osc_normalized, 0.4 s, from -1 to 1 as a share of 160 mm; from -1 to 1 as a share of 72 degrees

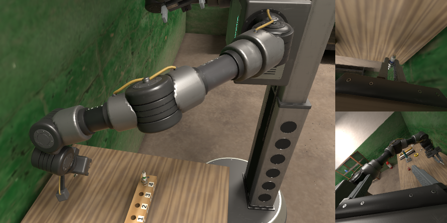R 309 115 1241, -5 98 -18, 92 -2 -39, 110. L 602 431 863, 6 -56 -82, 99 -4 10, 15. Base. Camera 282 991 1527, 7 -79 -61, -100 -8 0

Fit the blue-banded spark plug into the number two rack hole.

[0.000, 0.000, 0.000, 0.000, 0.000, 0.000, -1.00, -0.136, 0.061, 0.094, 0.031, -0.180, -0.132, 1.00, 0.000, 0.000, 0.000]
